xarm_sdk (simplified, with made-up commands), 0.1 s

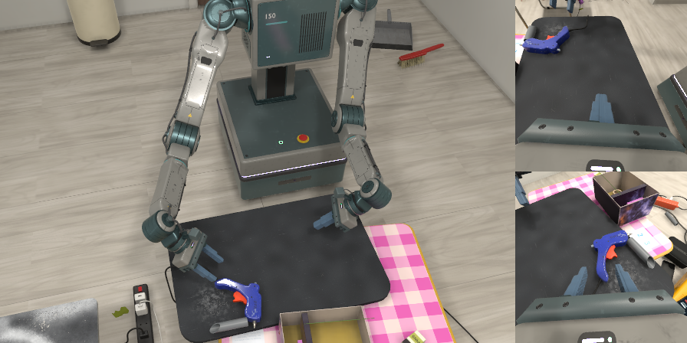R 759 -404 392, 35 62 -70, 87 -49 0, 52. L 682 -71 389, -15 -69 -70, -98 22 0, 0. Camera 1501 -468 1619, -65 16 -74, 24 97 0
right.set_servo_cartesian([758.8, -404.0, 392.1, -179.9, -45.3, 60.5])
right.set_gripper_position(400)
left.set_servo_cartesian([682.2, -70.8, 389.1, -179.8, -45.4, -102.8])
left.set_gripper_position(0)

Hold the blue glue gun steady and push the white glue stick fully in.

right.set_servo_cartesian([759.1, -404.2, 383.7, -179.8, -45.3, 60.5])
left.set_servo_cartesian([682.1, -71.1, 381.2, -179.8, -45.4, -102.8])
